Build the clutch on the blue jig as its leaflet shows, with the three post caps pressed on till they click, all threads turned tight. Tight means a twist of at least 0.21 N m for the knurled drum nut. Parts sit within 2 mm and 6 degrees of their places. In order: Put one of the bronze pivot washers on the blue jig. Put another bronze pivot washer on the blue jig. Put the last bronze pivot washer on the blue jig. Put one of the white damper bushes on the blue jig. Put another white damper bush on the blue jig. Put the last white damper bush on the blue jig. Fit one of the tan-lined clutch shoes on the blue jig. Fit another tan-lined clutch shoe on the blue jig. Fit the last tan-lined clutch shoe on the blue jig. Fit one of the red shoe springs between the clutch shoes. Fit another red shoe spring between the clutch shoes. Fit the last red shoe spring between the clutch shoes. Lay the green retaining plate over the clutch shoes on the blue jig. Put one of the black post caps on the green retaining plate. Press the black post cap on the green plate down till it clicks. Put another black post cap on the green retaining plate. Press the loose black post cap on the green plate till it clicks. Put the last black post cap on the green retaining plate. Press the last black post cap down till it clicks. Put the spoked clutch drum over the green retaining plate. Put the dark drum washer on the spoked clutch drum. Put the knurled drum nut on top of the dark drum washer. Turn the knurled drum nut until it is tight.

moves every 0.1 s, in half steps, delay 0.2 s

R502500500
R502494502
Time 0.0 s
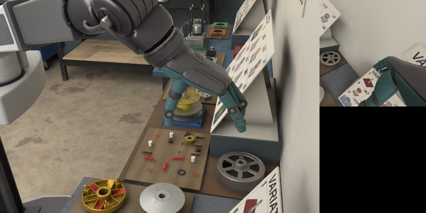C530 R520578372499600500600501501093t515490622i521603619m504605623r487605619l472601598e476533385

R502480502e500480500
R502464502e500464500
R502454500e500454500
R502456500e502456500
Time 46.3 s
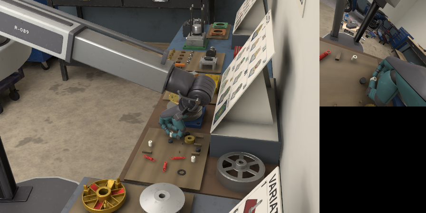C530 R508663483500600500428500570000t518536603i519558603m507535583r492531575l483531567e508604473

R510422533484492484500m500499496r500499496l501499496
R517410554486488484500i501494497m500499496r500499496l501500496
R517412570491486489500t500504497m500499496r500499496
R516418583496484497500m500499496r500499496l500500498
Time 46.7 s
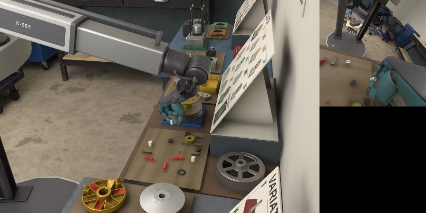C530 R509650486509599492427512567000t518536604i519558604m507533578r492529571l483530562e504590480

R514426593500482500500m500499496r500500496l500500498
R514436597502482500500
R524454596502484502500m500500497r500500497
R533472589502486504500
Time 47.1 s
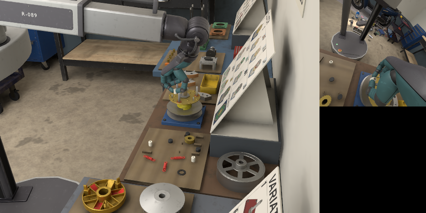C530 R513631504515598489420519557000t518536604i519558604m507532573r492528567l483530558e505573500

R539506572503488506500m500501498r499500497
R541534553505488507500
R534554534510490513500
R524562517510494517500
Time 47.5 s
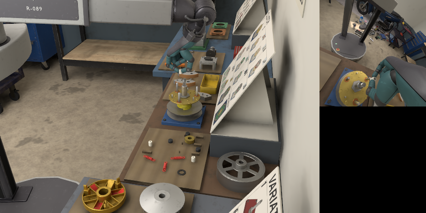C530 R519626523514599491414517547000t518536604i519558604m507532570r492528565l483530557e513569517

R513552504508496515500
R506536499507498511500
R502522498505498507500
R502510498502500504500
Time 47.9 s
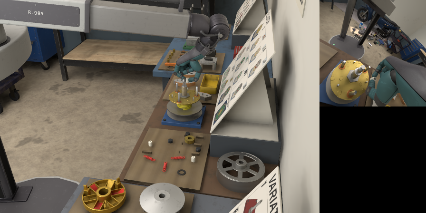C530 R524638529503600497410504543000t518536604i519558604m507532570r492528564l483530557e525581521

R500504498
hold
hold
hold
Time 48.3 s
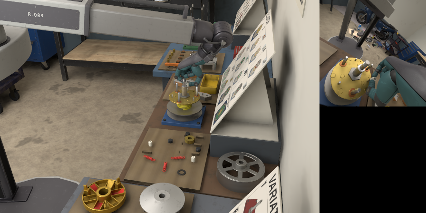C530 R524641529500600500410500543000t518536604i519558604m507532570r492528564l483530557e527585520

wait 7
R500500498
R500500496
R500500496
R498500496
R498504496
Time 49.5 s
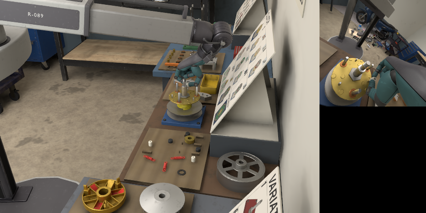C530 R524641528500600500410500543000t518536604i519558604m507532570r492528564l483530557e527585519

R500506498
R502508498
R502510498
R500500498
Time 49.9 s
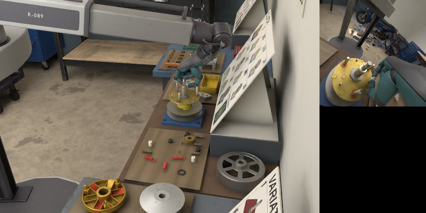C530 R524642528500600500410500543000t518536604i519558604m507532570r492528564l483530557e526586519

hold
R502500500
hold
hold
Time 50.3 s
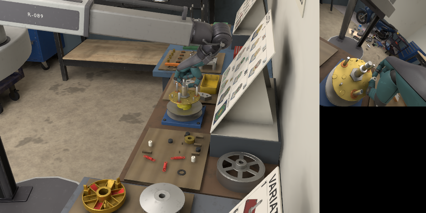C530 R524642528500600500410500543000t518537604i519558604m507532570r492528564l483530557e526586519

R500498498
R500496498
R500494500
R500494500
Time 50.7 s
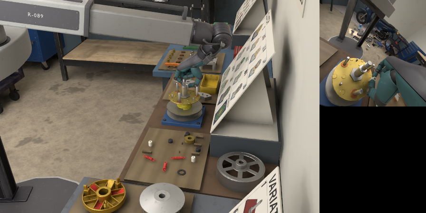C530 R524642528500600500410500543000t518537604i519558604m507532570r492528564l483530557e526586519

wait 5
R502500498
R502502498
R502504498
R500506498
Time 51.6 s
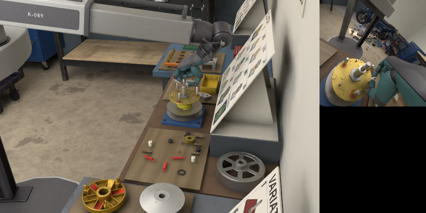C530 R524641528500600500410500543000t518537604i519558604m507532570r492528564l483530557e526585519

R500508500
R500510500
R500510498
R500508498
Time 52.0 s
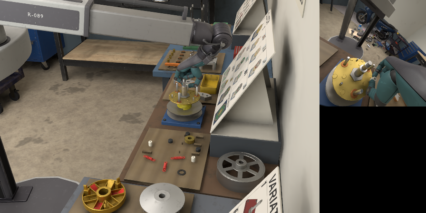C530 R524642528500600500410500543000t518537604i519558604m507532570r492528564l483530557e526586519

R500508500
R500508500
R500508500
hold
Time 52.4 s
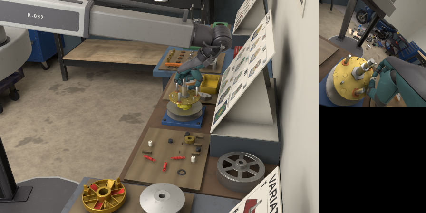C530 R524644528500600500410500543000t518536604i519558604m507532570r492528564l483530557e526588519

hold
Rt500503498i501495497r500500499
Rt500501499i500498499l501500500
Rt500499500i500501500r500500499l500500499
